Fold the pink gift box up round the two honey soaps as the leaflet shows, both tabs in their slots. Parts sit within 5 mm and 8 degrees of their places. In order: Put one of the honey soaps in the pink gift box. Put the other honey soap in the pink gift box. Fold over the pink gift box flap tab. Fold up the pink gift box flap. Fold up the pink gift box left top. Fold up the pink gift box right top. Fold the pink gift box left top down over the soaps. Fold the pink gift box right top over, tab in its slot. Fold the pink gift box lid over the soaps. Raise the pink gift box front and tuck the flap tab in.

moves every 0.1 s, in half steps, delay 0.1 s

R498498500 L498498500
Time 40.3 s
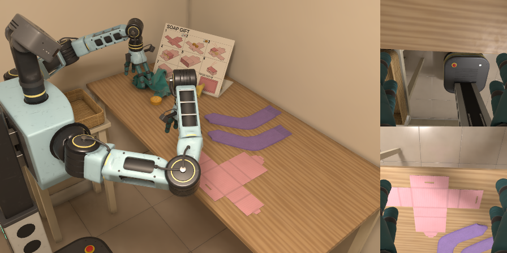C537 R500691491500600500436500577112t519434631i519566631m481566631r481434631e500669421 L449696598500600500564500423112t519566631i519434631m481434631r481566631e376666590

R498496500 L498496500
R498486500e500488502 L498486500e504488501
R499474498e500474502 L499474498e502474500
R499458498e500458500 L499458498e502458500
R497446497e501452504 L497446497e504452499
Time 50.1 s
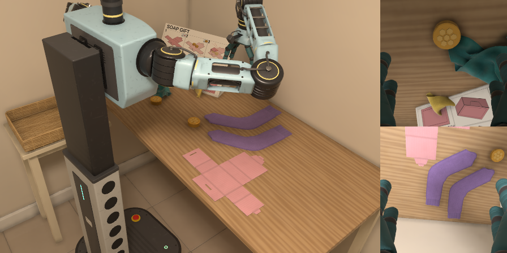C537 R551650548500600500430500572112t519434631i519566631m481566631r481434631e557627479 L463721637515598509450500586112t519566631i519434631m481434631r481566631e382642632

R467566536500498500500t500512500i500488500m500488500r500512500e502490511 L498518500t500488500i500512500m500512500r500488500
R452590548502488499500t500511500e502492517 L496524499500502500500t500488500i500512500m500512500r500488500
R449596554507474497500t500511499i500489499m500489499r500511499e502500527 L498526501500504500500t500489500i500511500m500511500r500489500
R451598554509464498500t500511500i500489500m500489500r500511500 L498528501500506500500t500489500i500511500m500511500r500489500
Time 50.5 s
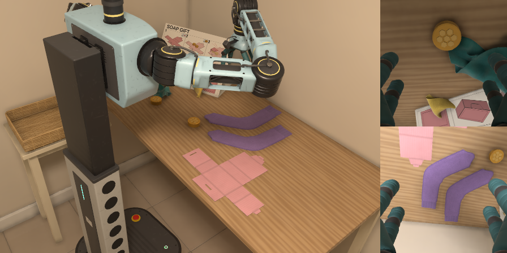C537 R546661554500600500428501569093t519446631i519555631m481555631r481445631e557626482 L463724638515599508450500587093t519554631i519445631m481445631r481555631e383643632

R452598555509460498500t500510500i500489500m500489500r500511500 L500528500t500493500i500507500m500507500r500493500
R452598555511460498500t500507501i500488501m500488501r500512501 L500526500500504500500t500493500i500511500m500511500r500489500
R451600554511460498500t500503500i500497500m500497500r500503500 L500526500500504500500t500497500i500503500m500503500r500497500
R449600554511458498500t500508499i500488499m500488499r500512499 L498526501502506500500i500502500m500502500r500498500
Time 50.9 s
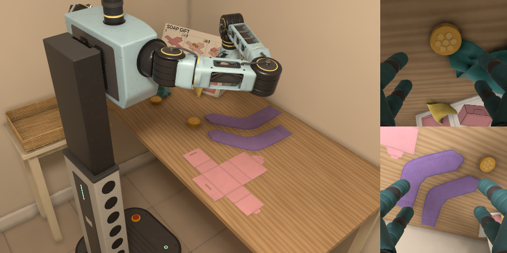C537 R538678564501600504414499551069t519457632i519542632m481542632r481458632e557632489 L463729638515599508453500588073t519544631i519456631m481456631r481544632e384646632

R449598554511458498500t500518497i500476496m500476496r500524496e485556546 L498524501502506500500t500487499i500518499m500518499r500482499
R451598554511458496500t500499500i500502500m500502500r500498500e483552547 L500524500500506500500t500500499i500500499m500500499r500500499
R451598554511460496500e479554546 L500524500500504500500t500502500i500499500m500499500r500501500
R452600555511460496500t500489501e477550548 L500522500500504498500
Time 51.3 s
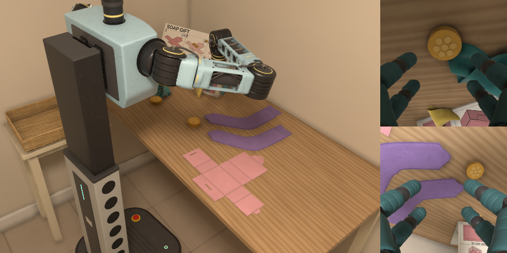C537 R530695574501600509404498529050t519465631i519532631m481532631r481468631e554641497 L463733639515599507456500590059t519538631i519463631m481463631r481537631e385647632

R451600554511460496500e474546549 L498520501500504498500i500496500m500496500r500504500
R451600554511458496500 L498518500
R451598552509460496500 L500516500500502500500
R453598553509468498500 L500516498
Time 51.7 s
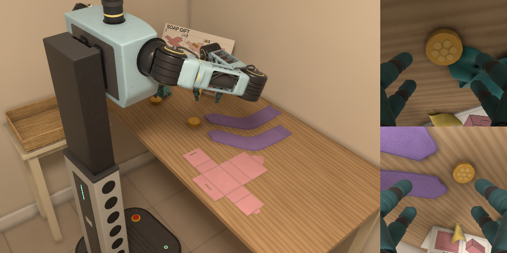C537 R522713584500599514400499505069t519458631i519543632m481543632r481457632e549649506 L463737639516598507458501591069t519543631i519458631m481458631r481542631e386648632

R453598553506478499500 L500514498
R456600549504488499500 L498512500
R460598542504494499500 L498512500
R473586527 L500510498
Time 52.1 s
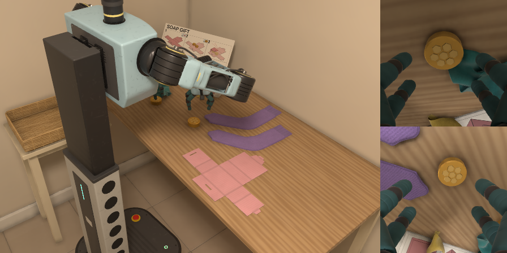C537 R514730593498599516400500492069t519458631i519543632m481543632r481457632e541657516 L463740639516599507458500591070t519543631i519457631m481457631r481543631e387650631

R485570513 L500510498
R496544501
hold
hold
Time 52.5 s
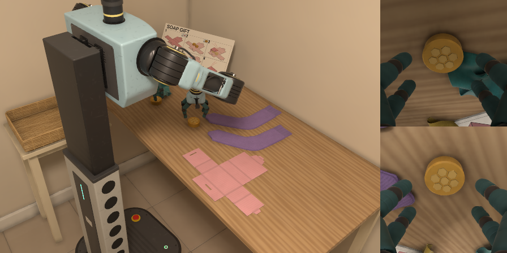C537 R512741596498599517400500491069t519458631i519543632m481543632r481457632e536661518 L463742639516599507458500591070t519543631i519457631m481457631r481543631e387650631

hold
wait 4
R499498496
hold
hold
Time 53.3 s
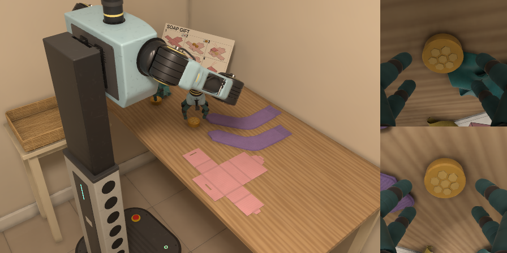C537 R512741596499598517400500491069t519458631i519543632m481543632r481457632e536661518 L463742639516599507458500591070t519543631i519457631m481457631r481543631e387650631

hold
R500522498 L500522498
R498544500 L502544499
R498556500 L502554499
R498548500 L502548499
